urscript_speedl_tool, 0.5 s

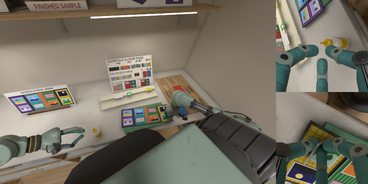R 233 657 317, -5 100 -3, -98 -5 -17, 6, tips 0 -14 146, 9 5 144, -8 4 145. L -302 508 156, 60 67 44, 24 37 -90, 14, tips 0 15 147, 13 -7 147, -14 -7 147. Base. Head -29 49. Camera 686, 0 75 66, 100 0 0

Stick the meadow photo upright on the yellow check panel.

speedl(in_tool([-0.001, 0.003, 0.008, 0.21, 0.16, 0.01]), a=5) # right
rq_move(245) # right
set_thumb([0.000, 0.000, 0.000]) # right
set_index([0.000, 0.000, 0.000]) # right
set_middle([0.000, 0.000, 0.000]) # right
speedl(in_tool([0.000, 0.000, 0.000, 0.00, 0.00, 0.00]), a=5) # left
rq_move(230) # left
set_thumb([0.000, 0.000, 0.000]) # left
set_index([0.000, 0.000, 0.000]) # left
set_middle([0.000, 0.000, 0.000]) # left
set_base([0.000, 0.000, 0.000])
set_head([0.00, 0.00])
